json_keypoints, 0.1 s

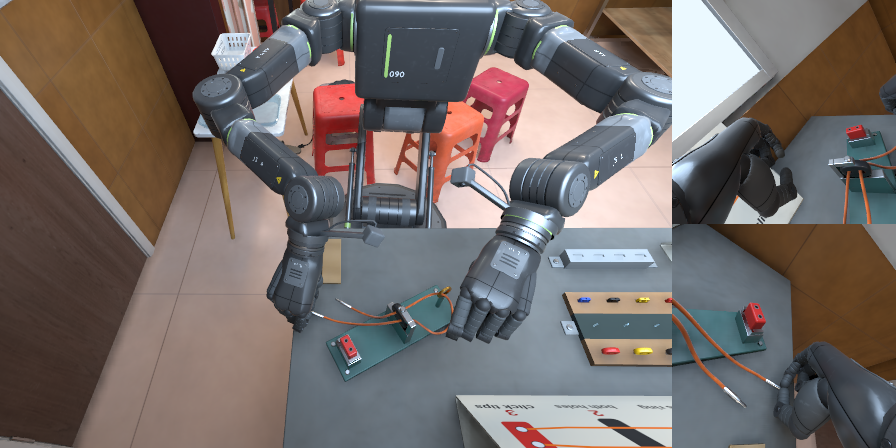R 664 -185 0, 0 0 -100, 97 -25 0, 0, tips 17 37 107, 19 51 108, 7 44 66, -10 42 59, -22 41 54. L 717 38 128, 38 -22 -90, -79 43 -44, 6, tips 17 -32 107, 18 -62 108, 6 -43 74, -10 -40 66, -21 -39 60. Base. Camera 903 -95 593, -60 -8 -80, -10 99 -2
{"right": {"points": [664.1, -184.8, 120.0, 654.5, -182.3, 0.0, 673.8, -187.4, 0.0], "thumb": [17.0, 37.1, 106.5], "index": [19.1, 51.4, 108.4], "middle": [6.7, 43.7, 66.4], "ring": [-9.9, 42.2, 59.4], "little": [-21.6, 40.8, 53.9]}, "left": {"points": [671.6, 63.5, 236.2, 707.1, 43.3, 122.6, 727.7, 32.0, 134.1], "thumb": [17.4, -31.7, 106.7], "index": [18.0, -62.4, 107.6], "middle": [6.1, -43.3, 74.3], "ring": [-10.0, -40.0, 66.1], "little": [-21.0, -38.7, 60.0]}, "base": [0.0, 0.0, 0.000]}

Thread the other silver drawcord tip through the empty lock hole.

{"right": {"points": [664.1, -184.8, 119.9, 654.5, -182.3, -0.1, 673.8, -187.4, -0.1], "thumb": [17.5, 34.6, 106.5], "index": [19.1, 53.9, 108.3], "middle": [6.6, 43.7, 66.6], "ring": [-10.0, 42.2, 59.3], "little": [-21.0, 40.8, 53.6]}, "left": {"points": [671.6, 63.6, 236.2, 707.1, 43.4, 122.6, 727.7, 32.0, 134.1], "thumb": [17.4, -31.8, 106.7], "index": [18.0, -62.1, 107.8], "middle": [6.0, -43.4, 74.6], "ring": [-10.0, -40.6, 65.3], "little": [-20.7, -38.6, 59.9]}, "base": [-0.1, 0.1, 0.000]}
